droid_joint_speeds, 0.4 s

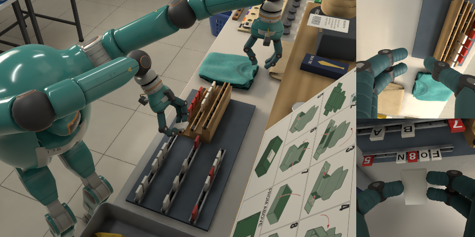R joints 146 17 -84 81 88 -76 -11, 478 219 194, 50 18 -85, -33 95 1, 26, tips 0 -23 129, 12 20 130, -12 21 130. L joints 145 74 -100 34 -79 116 -161, 545 509 321, 1 2 -100, -86 -51 -2, 21, tips 0 20 145, 12 -18 146, -12 -19 146. Torso joints 389. Camera 992 -318 963, -50 51 -70, 72 70 0

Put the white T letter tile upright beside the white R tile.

[0.07, 0.28, -0.24, 0.60, -0.72, 0.29, 0.53, 0.91, 0.000, 0.000, 0.000, 0.000, 0.000, 0.000, 0.000, 0.000, 0.000, -0.01, 0.00, 0.00, 0.00, 0.00, 0.00, 0.00, 0.84, 0.000, 0.000, 0.000, 0.000, 0.000, 0.000, 0.000, 0.000, 0.000, 0.002]
